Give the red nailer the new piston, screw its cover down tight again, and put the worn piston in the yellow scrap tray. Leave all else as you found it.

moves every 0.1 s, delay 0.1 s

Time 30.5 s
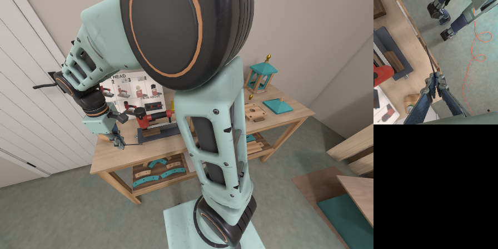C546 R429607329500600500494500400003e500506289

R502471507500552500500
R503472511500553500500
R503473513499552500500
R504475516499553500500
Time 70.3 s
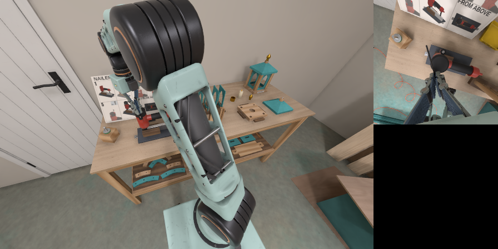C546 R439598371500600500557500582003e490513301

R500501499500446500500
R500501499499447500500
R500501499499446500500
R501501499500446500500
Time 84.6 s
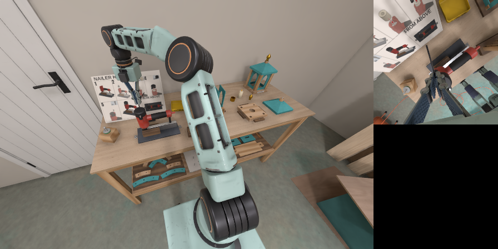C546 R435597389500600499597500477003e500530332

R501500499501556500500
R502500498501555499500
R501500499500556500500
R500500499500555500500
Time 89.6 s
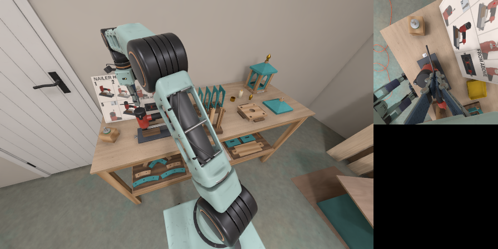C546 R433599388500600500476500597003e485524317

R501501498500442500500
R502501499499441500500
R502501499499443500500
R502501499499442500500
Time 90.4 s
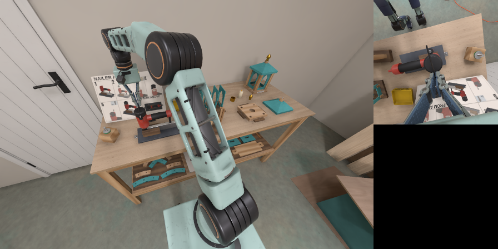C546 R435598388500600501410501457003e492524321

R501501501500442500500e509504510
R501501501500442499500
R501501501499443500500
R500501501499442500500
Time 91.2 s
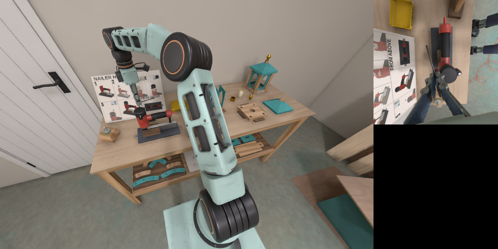C546 R435598389500600500560500420003e499527329

R499501501500446500500
R499499500499466500500
R500497500
R500495500
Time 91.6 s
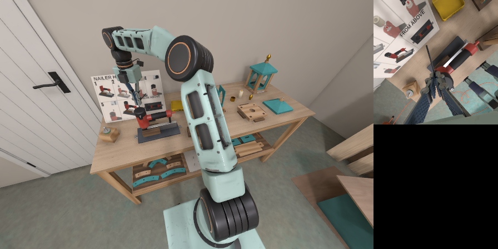C546 R435598389500600500597500476003e500529332

R500494500501504500500
R500497500501524500500
R501500499500546500500e497497496
R501501498500556500500
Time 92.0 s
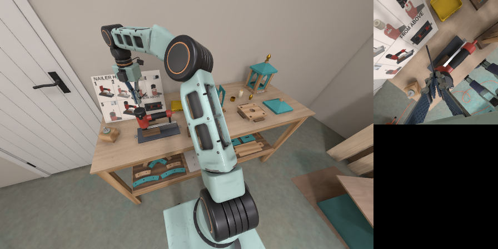C546 R435597389500600500594500465003e500528331

R502500499500558500500
R501499499500558500500
R501500499500557500500
R500501498500557500500
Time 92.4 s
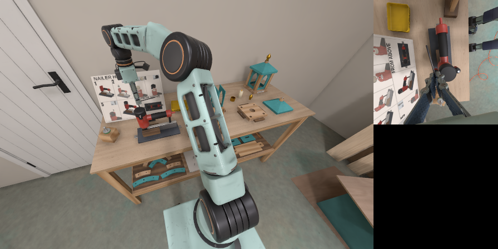C546 R435596389500600500533500406003e498526327

R500500498500559500500
R499500498500558500500
R499500499500558500500
R499500499500558500500
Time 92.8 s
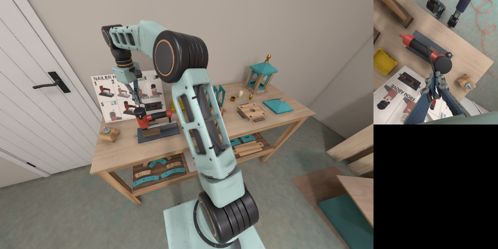C546 R435597388500600500449500414003e495524324

R498500499500557500500
R498500499500557500500
R498500500500558500500
R499500500500558500500
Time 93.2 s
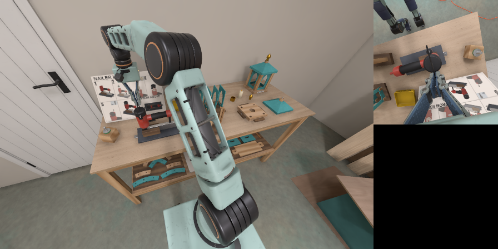C546 R434597388500600500401500485003e491524321

R499501500500558500500e494500497
R499500501500558500500
R499500502500558500500
R499501501500557500500
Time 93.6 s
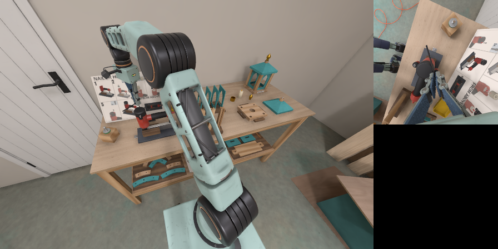C546 R434597388500600500426500567003e488524319

R499501501500557500500
R499500502500558500500
R500500502500558499500
R501500502500557499500
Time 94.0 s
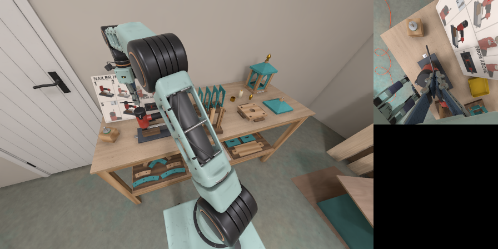C546 R433597389500600500505500600003e484524317

R501500502501554500500
R500501501501532500500
R500503500500510500500
R500504500500502500500
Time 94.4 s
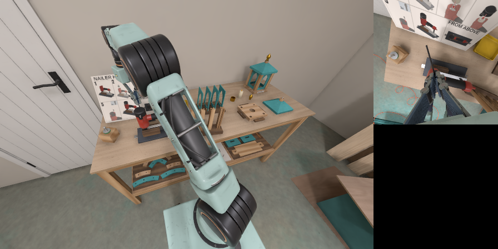C546 R434597389500600500568500574003e481525315

R500503500
R500504500
hold
hold
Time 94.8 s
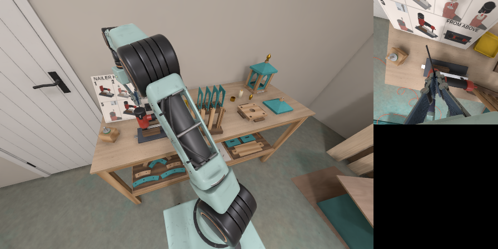C546 R434598389500600500571500571003e481525315

R500501500500475500500
R499501499500450500500
R500501498500442500500
R500501498499442500500
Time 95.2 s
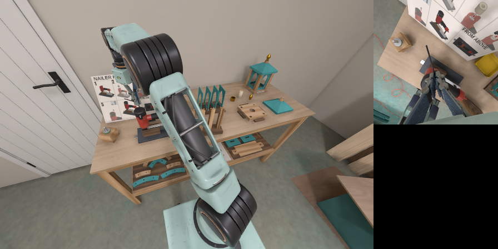C546 R433598389500600500531499595003e482525316

R500501498499441499500
R501501498499442500500
R501501498499442500500
R501501499499443500500e511499508
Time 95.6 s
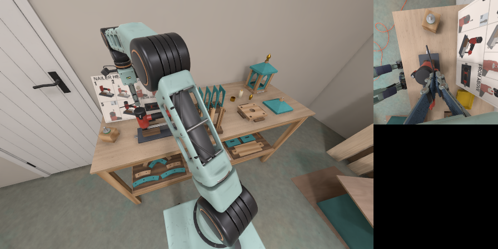C546 R434598388500600500445500584003e486524317

R502501499500443500500
R502501499499442500500
R502501500499443499500
R502501500499442499500
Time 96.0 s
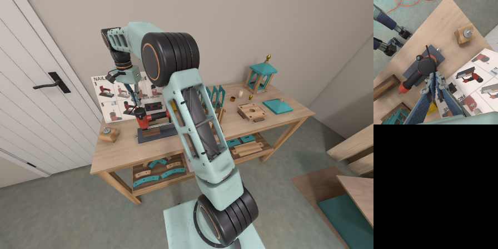C546 R434598388500600500401500512003e490523320

R502501500500442500500
R502501500500441500500
R502501501499441500500
R501501501499442499500
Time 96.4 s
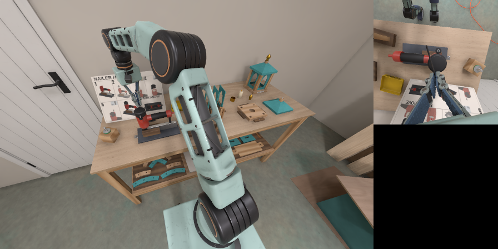C546 R435598388500600501421501439003e494524322

R501501501500442499500
R501501501500443500500
R500501502499442500500
R500501502499442499500e507509512
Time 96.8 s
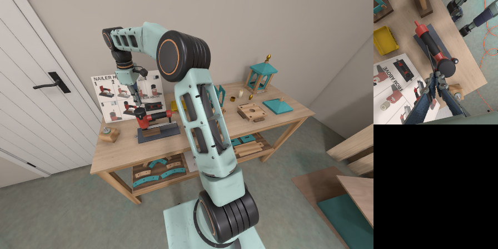C546 R435598389500600501497501400003e497525326

R500501501500443500500
R499501501500443500500
R499501501500442500500
R499501501499445500500
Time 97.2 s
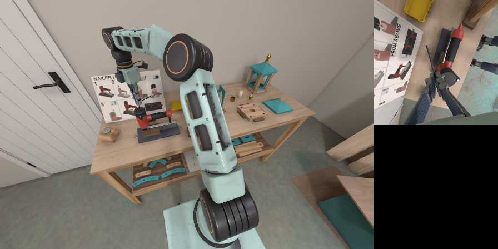C546 R435598389500600500575500434003e499528330

R499499500499467500500
R500497500500489500500
R500495500
R500494500500504500500
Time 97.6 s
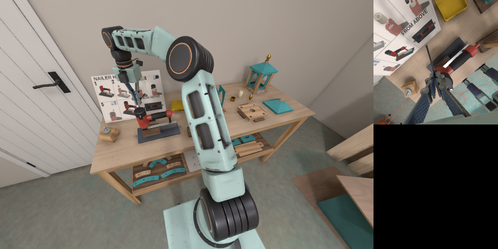C546 R435598389500600500598500481003e501530332

R500497500500525500500
R501500499500547500500
R502500499500556500500
R501500499500558500500
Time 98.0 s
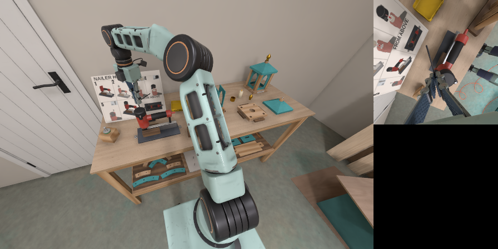C546 R435597389500600500585500447003e499528330

R501500499500558500500
R500500498500557499500
R500500498500558499500
R500500498500558500500
